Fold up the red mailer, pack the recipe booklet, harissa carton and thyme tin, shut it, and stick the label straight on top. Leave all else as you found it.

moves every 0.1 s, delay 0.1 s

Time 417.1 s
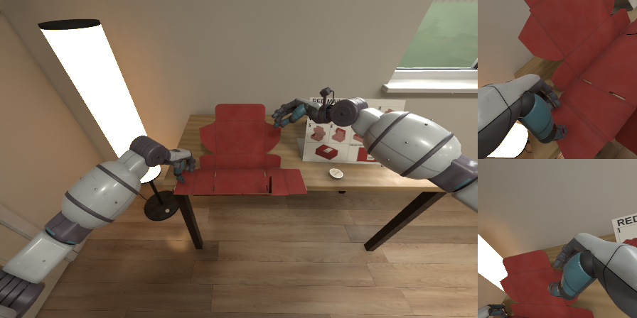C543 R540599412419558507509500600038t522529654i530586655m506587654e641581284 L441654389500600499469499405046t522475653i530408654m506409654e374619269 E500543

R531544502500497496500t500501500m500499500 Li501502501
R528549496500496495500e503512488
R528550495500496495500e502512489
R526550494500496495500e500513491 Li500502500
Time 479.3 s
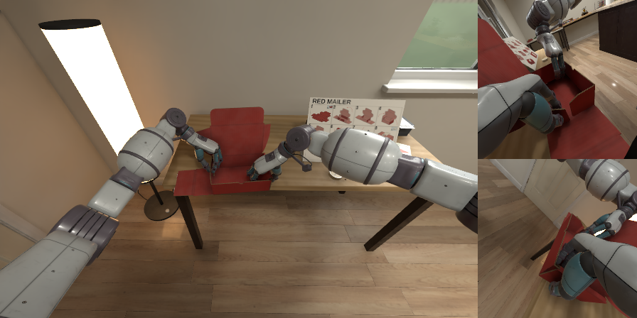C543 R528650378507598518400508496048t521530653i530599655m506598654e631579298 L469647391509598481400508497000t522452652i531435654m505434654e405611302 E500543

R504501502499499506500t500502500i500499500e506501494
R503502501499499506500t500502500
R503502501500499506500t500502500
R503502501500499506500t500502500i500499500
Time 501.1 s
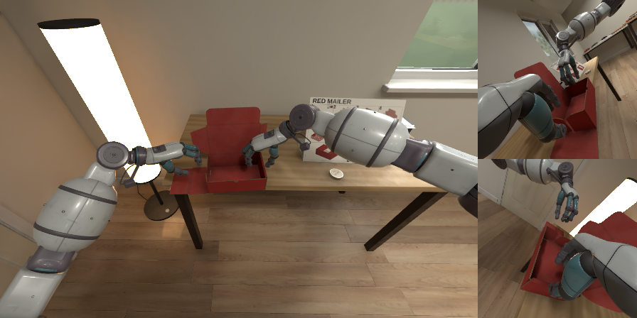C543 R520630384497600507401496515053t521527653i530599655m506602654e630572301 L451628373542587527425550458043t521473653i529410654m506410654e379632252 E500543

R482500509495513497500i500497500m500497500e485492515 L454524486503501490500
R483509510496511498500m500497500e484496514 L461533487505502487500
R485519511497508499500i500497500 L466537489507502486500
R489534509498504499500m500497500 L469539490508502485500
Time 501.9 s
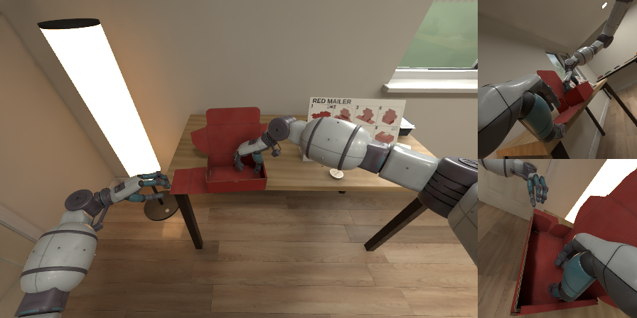C543 R510648390501600499406502534046t521526653i530592655m506594654e617577309 L421653363572559537448581473043t521473653i529410654m506410654e388643232 E500543

R499521501m500497500 L495541498504502492500
R500511500 L505540501502503495500
R502509499m500497500 L508536503501503497500
Rt500502500i500499500m499500500 L506523504500502499500
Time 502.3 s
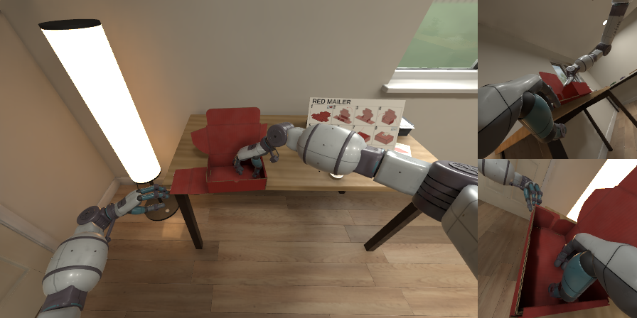C543 R509653392500600500406500534043t521527653i530589654m506591654e615580310 L420669362579547538457588480043t521473653i529410654m506410654e396647238 E500543

Rt501505500i500497500m500499500 L503510502
Ri500498500
Rt500504500
Rt500502500i500499500
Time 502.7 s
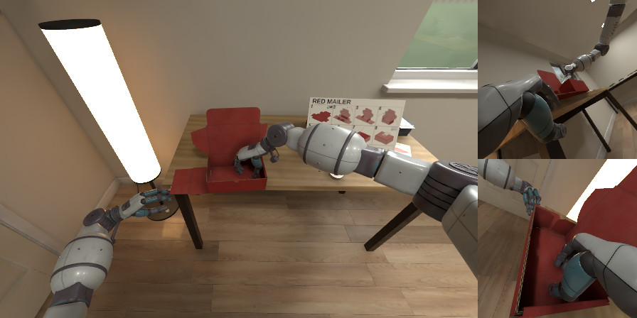C543 R509653392500600500406501534042t521527653i529589654m506590654e615580310 L421672363580547537458588480043t521473653i529410654m506410654e398647241 E500543

hold
Rt500501500 L501501502
L501501503
Ri501500500
Rt501500500
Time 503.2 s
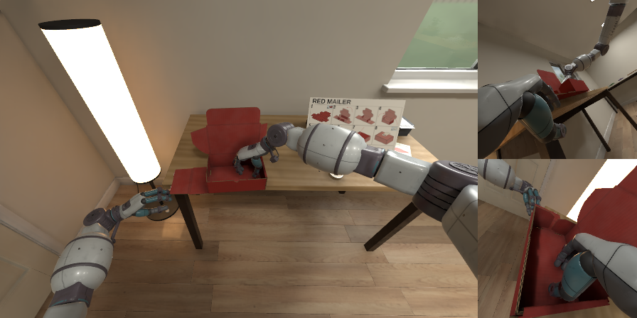C543 R509653391501600500406501534042t521527653i529589654m506590654e615580310 L421673363580547537457588480043t521473653i529410654m506410654e398647241 E500543

hold
hold
L511500504
R501510499 L520498506500501500500
L519485507500503500500
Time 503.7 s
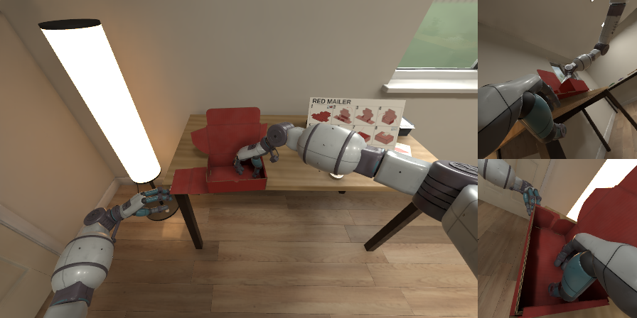C543 R510653392501600500406501534042t521527653i530589654m506590654e615580310 L422672364580547537457588480043t521473653i529410654m506410654e399647241 E500543

L511469508500505501500
L508459509499507502500e487491510
L509457509499508502500e485489513
L513457509499508502500m500499501
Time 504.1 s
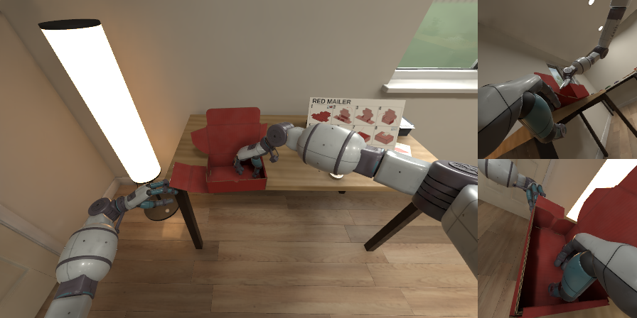C543 R509653392501600500406501534042t521527653i530589654m506590654e615580310 L428662366581548532455587482043t521473653i529410654m506411654e398646244 E500543

L519460510499508502500
L524463511499508502500
L529466513500508502500
L533471515500508502500
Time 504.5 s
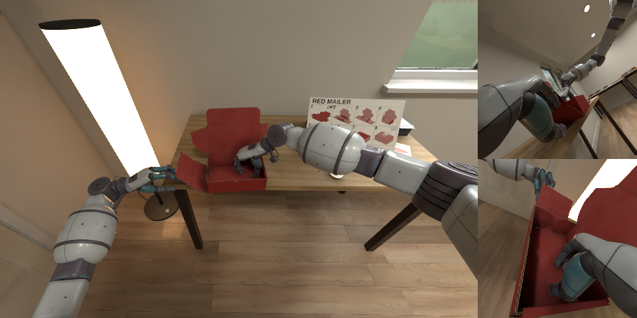C543 R509653392501600500406501534042t521527653i530589654m506590654e615580310 L436645370583552522450586487043t521474653i529410654m506410655e395642251 E500543

L537477516499509502500
L540484516499509503500
L540489516500509503500
L526495510500506502500
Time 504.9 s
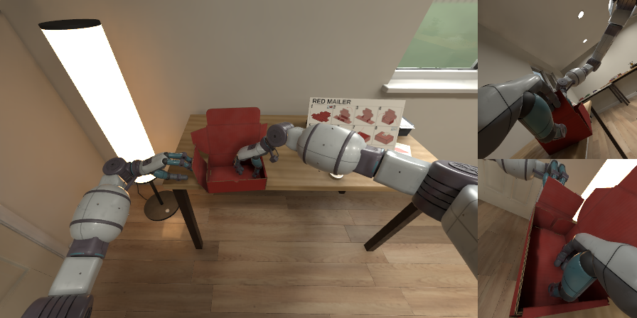C543 R509653392501600500406501534042t521527653i530589654m506590654e615580310 L451634375583555511446584493043t521474653i529410654m506410655e399638263 E500543

L510499505
hold
hold
Li501499501
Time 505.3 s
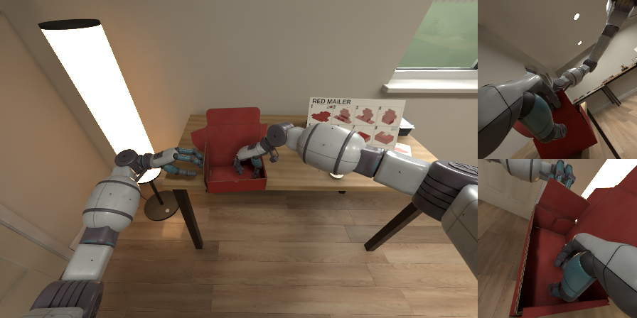C543 R509653392501600500406501534042t521527653i530589654m506590654e615580310 L457633377582556506444583496043t521474653i529411654m506410655e401637269 E500543

R502510499
L502502501t500502500i501498500m500499499
L512507502i500497500e503502499
L523511503m500499500
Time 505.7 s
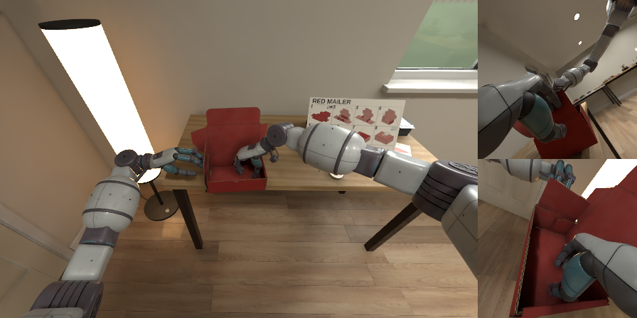C543 R509653392501600500406501534042t522527653i530589654m506590654e615580310 L457633377583556507444583496043t521474653i530410655m506410655e401637269 E500543

L526509503500500504500
L521503503500500509500
L514500502500500512500
L510501501499500513500
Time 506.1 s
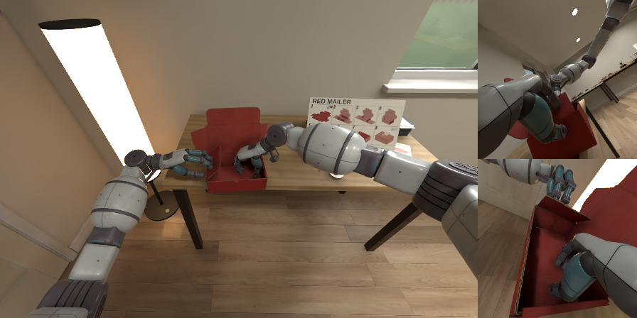C543 R509653392501600500406501534042t522527653i530589654m506590654e615580310 L466636378579561507440580496046t521475653i530408655m506410654e403637269 E500543

L507502502499499514500i500501500
L507502502500500514500m500498501
L506503501500500513500
L506504501499500513500m500497501
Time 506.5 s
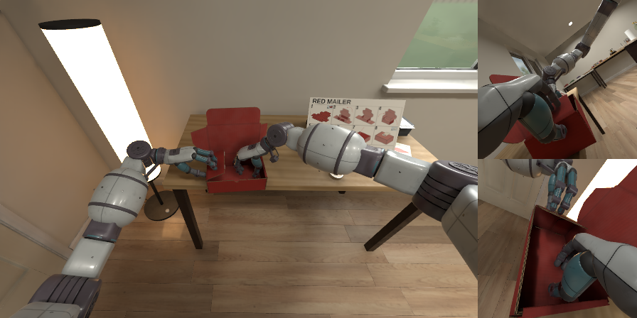C543 R510653392501600500406501534042t521527653i530589654m506590654e615580310 L469636378566575506425566495046t521475653i530408655m506410654e399634271 E500543

L506504501499500514500
L505504502500500514500
L505505502500499514500
L505504502499499513500
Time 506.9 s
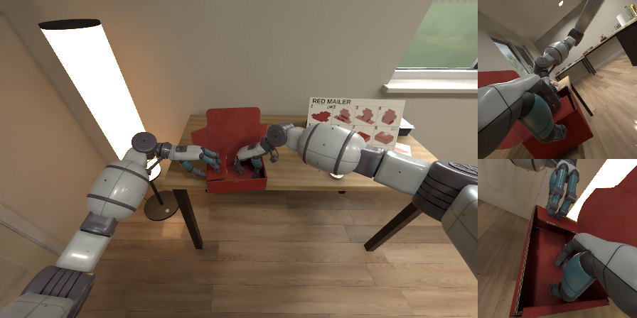C543 R509653392501600500406501534042t522527653i530589654m506590654e615580310 L470638378550586506414551495047t521475653i530409655m506408655e395630274 E500543

L505504501500500513500
L504506501500500514500
L504507501500500514500
L504507501500500513500m500501500
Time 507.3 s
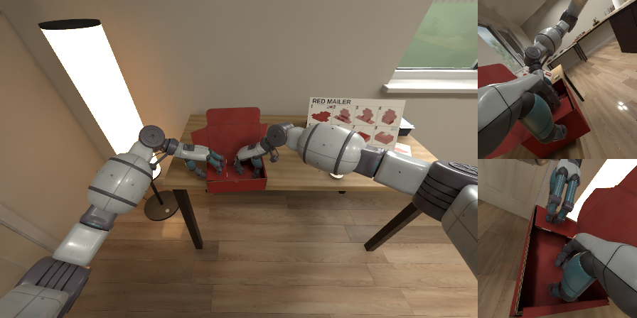C543 R509653392501600500406501534042t522527653i530589654m506590654e615580310 L471640378533594506406533494047t521475653i530409655m506407655e392626278 E500543

L505507501500501513500
L504507501501501514500
L504507501501500514500m500501500
L503508501500500514500i499500500
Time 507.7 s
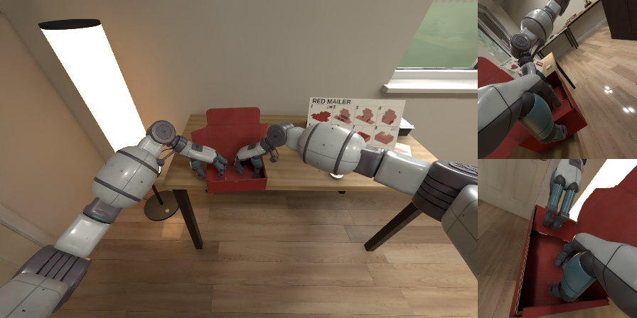C543 R509653392501600500406501534042t522527653i530589654m506590654e615580310 L472642378514599507401514495047t521476653i530409655m506408655e392622282 E500543

L502509501500500513500
L501510501501500513500
L499512500502499511500
L496512500503499509500
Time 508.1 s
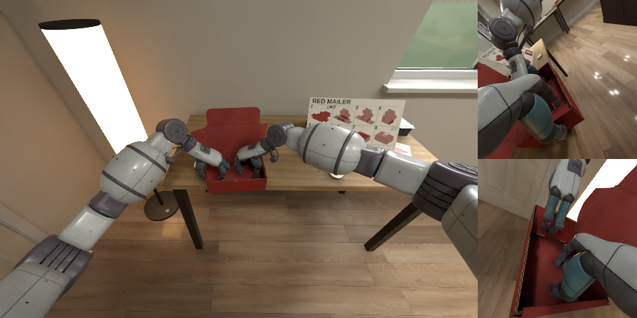C543 R509653392501600500406501534042t522527653i530589654m506590654e615580310 L472645378495600508400495495046t521476653i529409655m506408655e392619286 E500543

L492513499505498504500
L490513499507497500500i501500500
L493509500
L497505501i501501499
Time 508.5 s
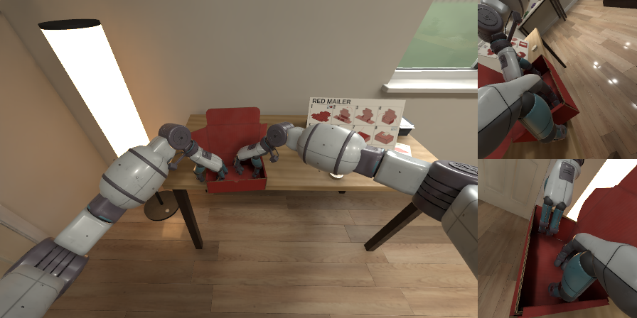C543 R509653392501600500406501534042t522527653i530589654m506590654e615580310 L469649377488598514401489491047t521476653i529408655m506409655e389620283 E500543

L500501502501500500500
hold
L499501501500500500500
Lt500499500i500499500m500502499
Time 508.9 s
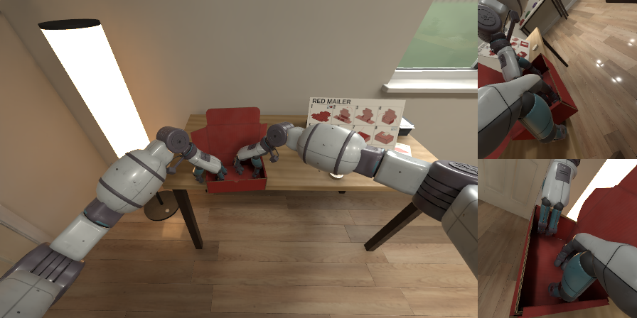C543 R509653392501600500406501534042t522527653i530589654m506590654e615580310 L469650377488598517401489491047t521476653i530408654m506409655e389621281 E500543

L500502501t500496501m500501500
Li499499501
L501502501t500495500
L501501502t500494500
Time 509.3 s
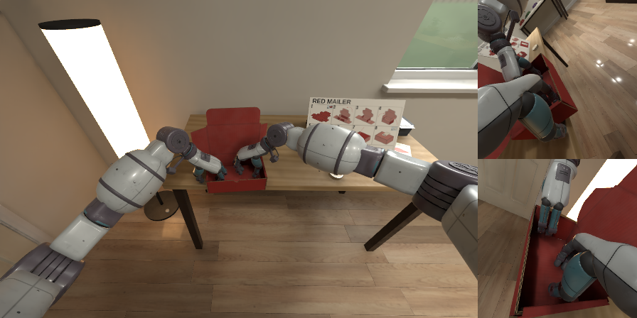C543 R509653392501600500406501534042t522527653i530589654m506590654e615580310 L469650377488598516401490491045t521473654i530407654m506409655e389621281 E500543

Lt500494500
Lt500495500
L498501501500500498500t500495500
L496501501500501496500t500496500
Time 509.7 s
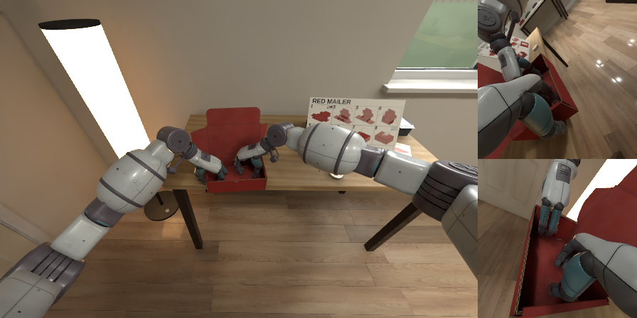C543 R509653392501600500406501534042t522527653i530589654m506590654e615580310 L469650378488598516401490491038t521466654i529406655m506409655e389621282 E500543

L494500501500501496500t500496500
L495500501500501496500t500495500
L496500501500501495500
L497501501500501494500t500495499
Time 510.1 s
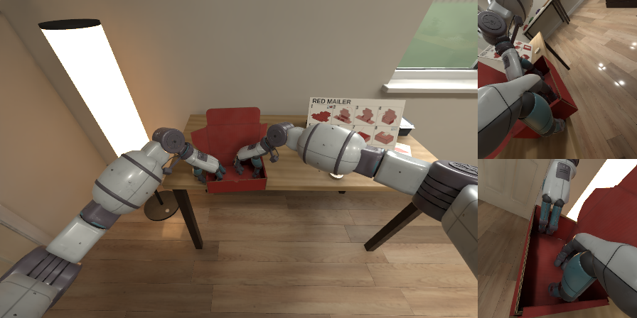C543 R509653392501600500406501534042t522527653i530589654m506590654e615580310 L468650377494598517400495492034t522461654i529406655m506408655e387621280 E500543

L497502501501501493500t500495499
L497503501501501493500t500496500
L497503501500501494500
L497502501500501494500t500498500
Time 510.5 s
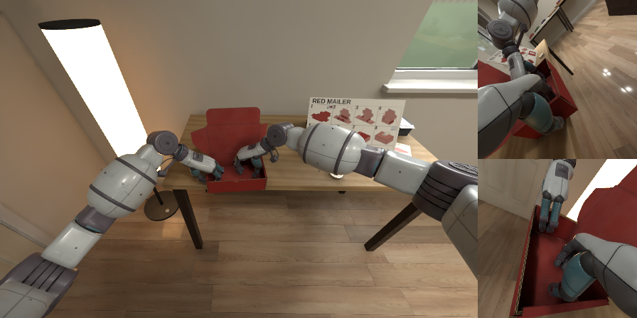C543 R509653392501600500406501534042t522527653i530589654m506590654e615580310 L467650377503598518400504493028t522455653i529406655m506408655e386623276 E500543

Lt500497500
L499502500500500498500t500497500
L500501501
Lt500497500
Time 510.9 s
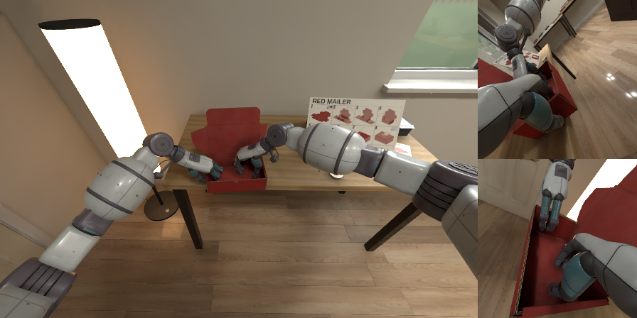C543 R509653392501600500406501534042t522527653i530589654m506590654e615580310 L466650377509598518401510494026t522453653i529406655m506408655e386624275 E500543

L500501501500500501500t500493498i500507499m500505499
L500501501499499506500t501484493i500514497m500508497
L501502501499498511500t503476489i500519496m500511497
L501502501499497515500
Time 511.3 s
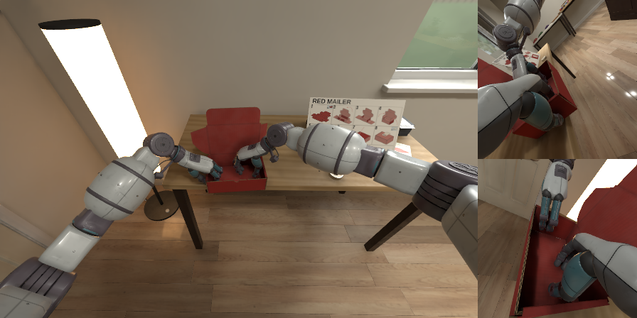C543 R510653392501600500406501534042t522527653i530589654m506590654e615580310 L466650377506598518400507494021t522450653i529408655m506409655e386624275 E500543

L499502501499497515500i500516497
L497502501
L495502501499500501500
L493502501499501497500
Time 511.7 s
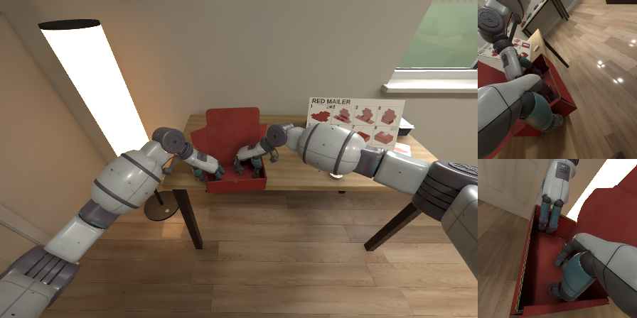C543 R509653392501600500406501534042t522528653i530590654m506590654e614580310 L466650377490598517401491491020t522450653i529410654m506410654e386620280 E500543

L493501501500501496500
L493501501500501495500
L494501501500500495500
L494501501500500495500
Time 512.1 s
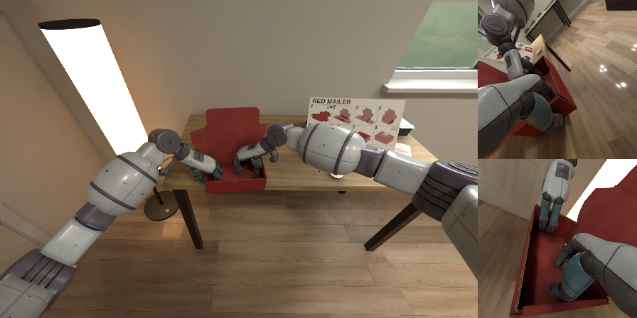C543 R509653391501600500406501534042t522528653i530590654m506590654e615580310 L465650377497598517400498493019t522448652i529409654m506410654e386621278 E500543

L494501500501501494500
L495501501501501494500t502481492
L495501501500501495500
L496500501500501497500
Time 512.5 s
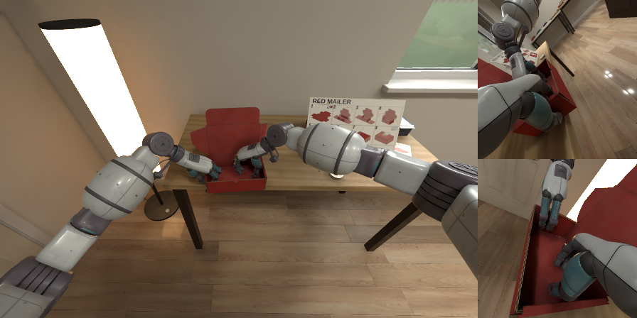C543 R509653391501600500406501534042t522528653i531590654m506590654e615580310 L465650377506598518400507494013t522445651i529411654m506411654e385623275 E500543

L497500501500500498500i500515496m501509497
hold
hold
L502499501499499507500i500513497
